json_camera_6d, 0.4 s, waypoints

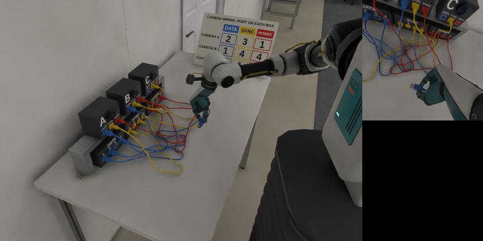R 81 -5 1012, 20 95 24, -58 -8 81, 3, tips 16 35 124, 16 60 125, 7 45 63, -10 43 56, -22 42 50. Base. Camera 722, 1 -79 -62
{"arm": {"position": [0.081, -0.005, 1.012], "rotation": [-0.791, 0.304, -0.531, -0.578, -0.084, 0.812], "gripper": 0.003, "thumb": [0.016, 0.035, 0.124], "index": [0.016, 0.060, 0.125], "middle": [0.007, 0.045, 0.063], "ring": [-0.010, 0.043, 0.056], "little": [-0.022, 0.042, 0.050]}, "base": [0.000, 0.000, 0.000]}

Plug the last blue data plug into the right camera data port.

{"arm": {"position": [0.056, -0.032, 1.027], "rotation": [-0.910, 0.147, -0.388, -0.415, -0.335, 0.846], "gripper": 0.000, "thumb": [0.017, 0.043, 0.121], "index": [0.017, 0.052, 0.122], "middle": [0.007, 0.044, 0.064], "ring": [-0.010, 0.043, 0.057], "little": [-0.022, 0.042, 0.051]}, "base": [0.000, 0.000, 0.000]}
